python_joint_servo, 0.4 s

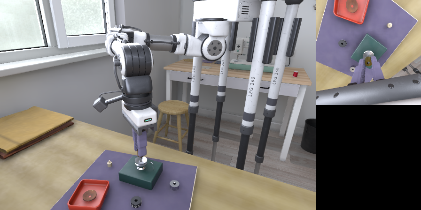R joints 34 95 -92 103 95 -87 -97, 720 149 99, -1 0 -100, -25 -97 0, 17. Torso joints 584. Camera 973 508 399, -61 -70 -38, -75 66 0
arm.servo_j([0.600, 1.661, -1.598, 1.797, 1.659, -1.524, -1.696])
arm.gripper.move(0.017)
torso.move(0.584)

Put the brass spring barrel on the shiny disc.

arm.servo_j([0.599, 1.640, -1.636, 1.799, 1.631, -1.491, -1.694])
arm.gripper.move(0.013)
torso.move(0.585)
